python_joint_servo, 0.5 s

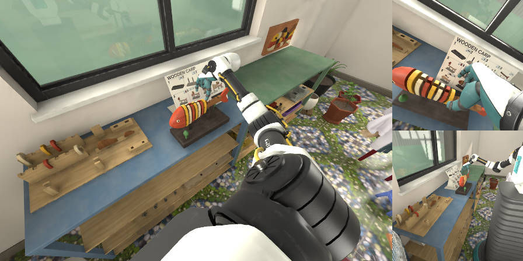R joints 28 52 79 59 -73 4, 521 -540 256, 4 20 -98, 99 -15 1, 49, tips 15 3 124, 15 90 126, 6 44 73, -10 41 64, -21 39 57. Torso joints 440. Base. Head -43 49. Camera 49 -60 740, 48 -44 -76, -68 -73 0
arm.servo_j([0.480, 0.915, 1.385, 1.024, -1.269, 0.066])
arm.gripper.move(0.049)
arm.move_thumb(0.015, 0.003, 0.124)
arm.move_index(0.015, 0.090, 0.126)
arm.move_middle(0.006, 0.044, 0.073)
arm.move_ring(-0.010, 0.041, 0.064)
arm.move_little(-0.021, 0.039, 0.057)
torso.move(0.440)
base.move(0.000, 0.000, 0.000)
head.move(-0.750, 0.855)

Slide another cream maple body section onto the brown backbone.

arm.servo_j([0.501, 0.707, 1.612, 0.548, -1.351, 0.499])
arm.gripper.move(0.048)
arm.move_thumb(0.015, 0.004, 0.124)
arm.move_index(0.015, 0.091, 0.126)
arm.move_middle(0.006, 0.043, 0.074)
arm.move_ring(-0.010, 0.041, 0.066)
arm.move_little(-0.021, 0.039, 0.059)
